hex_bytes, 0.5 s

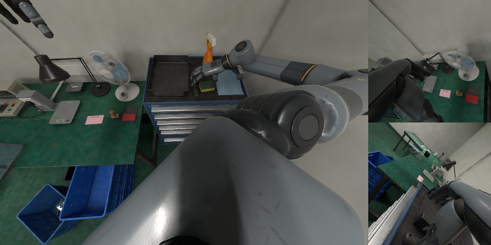R 101 475 488, -21 97 12, -98 -20 -4, 96, tips 17 -12 122, 29 103 124, 6 107 125, -18 106 121. L -340 140 337, 0 100 0, 73 0 -68, 96, tips 17 13 122, 29 -106 123, 6 -107 125, -18 -107 121. Camera 1591, 0 88 47, 100 0 0

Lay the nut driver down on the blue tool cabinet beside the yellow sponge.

85781877E80880C8080008008008007FD81A7F1800800800800800800801801800800800800000800800800800800800800800800800800800
